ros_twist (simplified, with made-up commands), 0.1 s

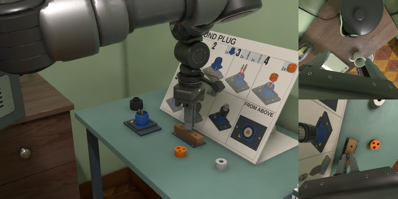R 529 -377 47, -1 0 -100, -100 3 1, 11. L 436 411 277, 0 0 -100, 0 -100 0, 110. Base. Camera -327 -656 502, 83 39 -39, 42 -91 -2

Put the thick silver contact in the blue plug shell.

right_twist: {linear: {x: 0.000, y: 0.000, z: 0.000}, angular: {x: 0.00, y: 0.00, z: 0.00}}
right_gripper: {position: 0.000}
left_twist: {linear: {x: 0.000, y: 0.000, z: 0.000}, angular: {x: 0.00, y: 0.00, z: 0.00}}
left_gripper: {position: 0.110}
cmd_vel: {linear: {x: 0.000, y: 0.000}, angular: {z: 0.00}}
